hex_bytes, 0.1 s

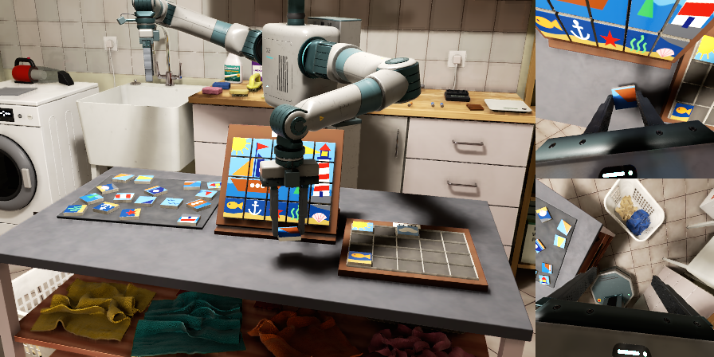R -433 310 1938, 0 100 0, -17 0 98, 128. L 51 538 1116, 0 100 0, 99 0 14, 51. Base. Camera 610, 0 35 94, 100 0 0

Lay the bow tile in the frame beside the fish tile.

8008008008008008000007C692881180480087CA5C800800800
